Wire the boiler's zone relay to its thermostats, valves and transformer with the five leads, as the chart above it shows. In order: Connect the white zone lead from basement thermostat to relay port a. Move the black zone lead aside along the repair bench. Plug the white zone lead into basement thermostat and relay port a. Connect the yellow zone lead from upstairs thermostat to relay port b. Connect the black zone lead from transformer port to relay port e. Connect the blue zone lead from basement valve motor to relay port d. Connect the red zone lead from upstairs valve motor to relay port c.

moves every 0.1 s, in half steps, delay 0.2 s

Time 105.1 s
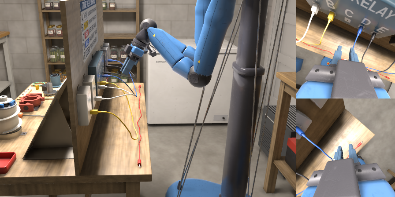C520 R479609686458588523558506582022e575590654 L473595592452587487473500596027e555589559

R516546521496536499500 L524526478497484506500
R515544519496534499500 L522530477497484506500
R513544518494534497500 L519534474497482506500
R513542518494536497500 L518536473497482506500
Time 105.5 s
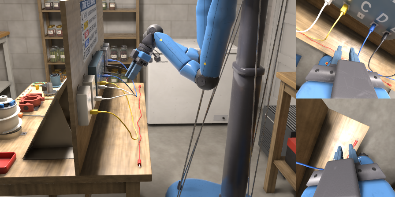C520 R484621692467589531580509560022e577590653 L480601587450584478460499591027e562590554

R512538517496536496500 L516538471497484506500
R510536515496536496500 L514538474496486504500
R510532513496534496500 L512534476497488503500
R509530511496534496500 L511528480497490503500
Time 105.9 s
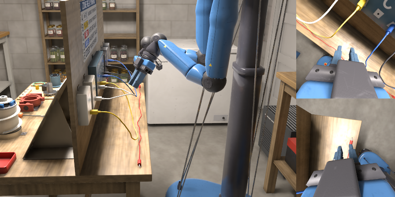C520 R486629695476591535592509539022e575590654 L483608582450581471449499586027e569590549

R506524508496530496500 L511520483497490503500
R506518506496522496500 L511514488499492501500
R504512504497514497500 L507510493499496501500
hold
